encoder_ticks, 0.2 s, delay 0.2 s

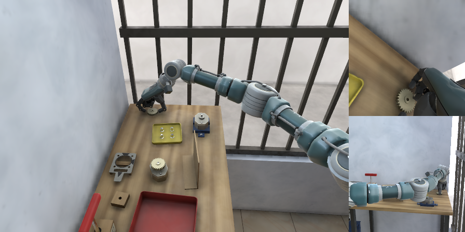R joints 54 85 -39 44 91 -64 -24, 423 -766 3, -1 -1 -100, 93 -36 -1, 33, tips 15 14 109, 15 80 111, 7 44 75, -10 40 66, -21 39 59. Torso joints 473. Base. Camera 554 82 621, -21 -77 -60, -96 28 -3
2660,3016,1604,2551,3078,1324,1770,33,15,14,109,15,80,111,7,44,75,-10,40,66,-21,39,59,473,0,0,2048

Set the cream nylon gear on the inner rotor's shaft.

2651,3014,1603,2547,3086,1332,1766,28,16,18,106,16,75,107,7,44,75,-10,40,66,-21,39,59,473,0,0,2048
